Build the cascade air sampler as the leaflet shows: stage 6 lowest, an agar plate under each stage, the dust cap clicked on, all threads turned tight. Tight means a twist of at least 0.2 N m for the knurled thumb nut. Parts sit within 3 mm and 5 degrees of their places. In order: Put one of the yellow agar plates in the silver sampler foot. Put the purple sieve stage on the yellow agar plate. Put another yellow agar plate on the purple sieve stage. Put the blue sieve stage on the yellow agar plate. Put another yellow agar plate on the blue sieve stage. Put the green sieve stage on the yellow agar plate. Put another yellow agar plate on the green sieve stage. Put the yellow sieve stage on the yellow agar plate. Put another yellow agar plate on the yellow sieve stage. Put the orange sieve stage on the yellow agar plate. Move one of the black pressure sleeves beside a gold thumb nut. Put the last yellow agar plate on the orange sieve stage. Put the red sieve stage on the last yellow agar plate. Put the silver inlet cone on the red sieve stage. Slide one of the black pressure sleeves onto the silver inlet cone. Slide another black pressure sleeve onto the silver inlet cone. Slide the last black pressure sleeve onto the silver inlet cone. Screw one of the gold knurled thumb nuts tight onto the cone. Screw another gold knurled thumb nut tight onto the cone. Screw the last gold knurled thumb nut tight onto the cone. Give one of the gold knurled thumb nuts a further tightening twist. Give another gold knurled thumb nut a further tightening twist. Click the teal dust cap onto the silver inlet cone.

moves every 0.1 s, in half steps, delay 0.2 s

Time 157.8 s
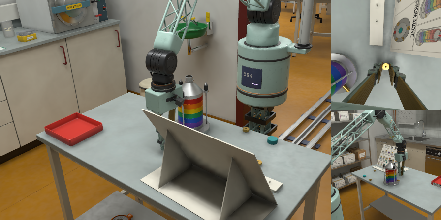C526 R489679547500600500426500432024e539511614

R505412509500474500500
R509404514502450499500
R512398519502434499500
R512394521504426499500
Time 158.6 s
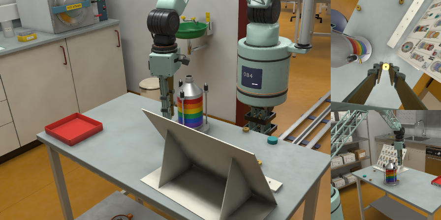C526 R493644552499600499476499403024e549487628

R534440556504424499500
R538454560502426499500
R539470562503434497500
R537482557503446497500
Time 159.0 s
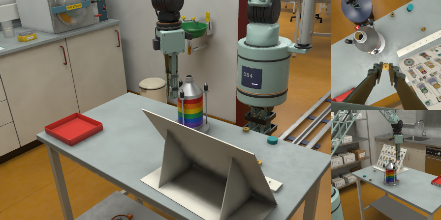C526 R498627561499600499530500405024e556473638

R527494543504462499500
R517498528504478499500
R508502514504490499500
hold
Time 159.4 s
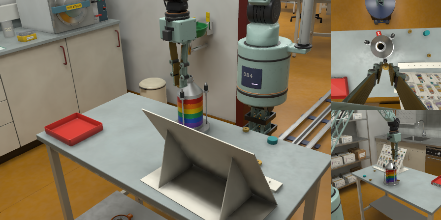C526 R505623572499600499565500424024e562464646

hold
hold
R500506500
R500510500
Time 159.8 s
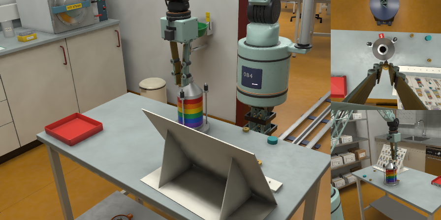C526 R506623574500600500568500427024e562464647

R500514500
R500514500
R500514500
R500514500
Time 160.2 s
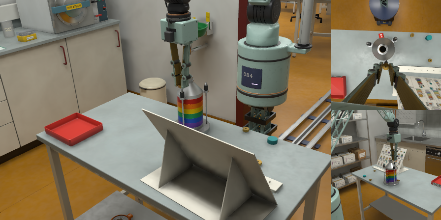C526 R506625573500600500568500427024e561465646

R500512500
R500512500
hold
hold
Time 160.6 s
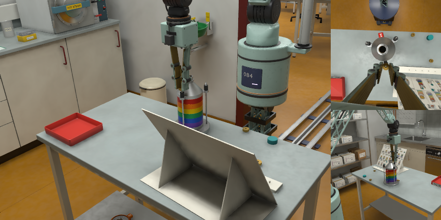C526 R506628573500600500568500427024e560466645

R500502500500534500500
R500502500500568500500
R500502500500584500500
R500502500500584500500
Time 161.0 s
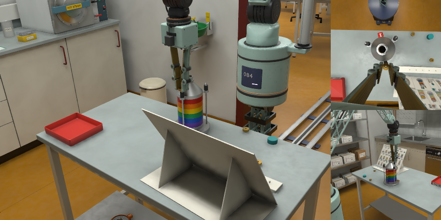C526 R506628574500600500562500422024e560466645

R500502500500584500500
R500504500500584500500
R502504499500584500500
R501504497500584500500
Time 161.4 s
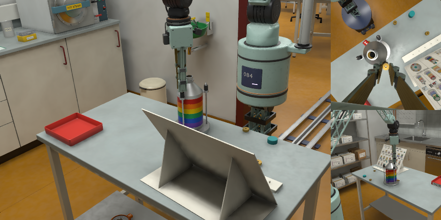C526 R506628574500600500506500400024e560466645

R501504497500584500500
R499504498500584500500
R499504498498584501500
R499504498498584501500
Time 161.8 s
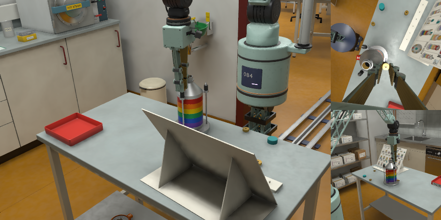C526 R506628574500600500449500414024e560467644

R501504497500584500500
R501504497499584498500
R499504498498584501500
R499504498498584501500
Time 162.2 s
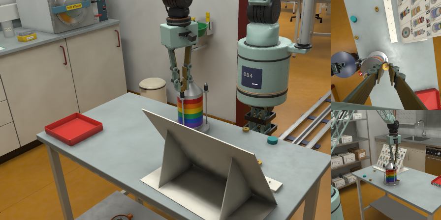C526 R506628574500600500409500459024e560466644

R499504498500584500500
R499504498499584498500
R499504498500584500500
R499504498500584500500
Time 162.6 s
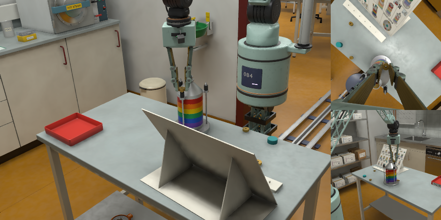C526 R506628574500600500402500518024e560466645

R499504498498584501500
R499504498498584501500
R499504498500584500500
R499504498499584498500
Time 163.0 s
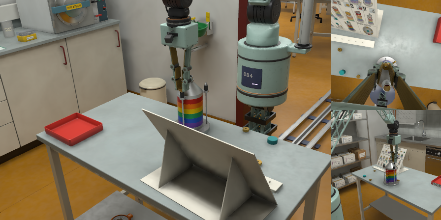C526 R506628574500600500429500571024e560466645

R499504498500584500500
R499504498498584501500
R499504498500586500500
R497504499498586501500
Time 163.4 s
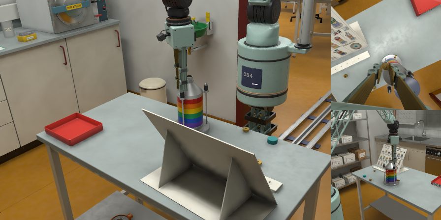C526 R507628574500600500482500598024e560467644

R499504498500584500500
R499504498498584501500
R499504498500584500500
R500504500498584501500
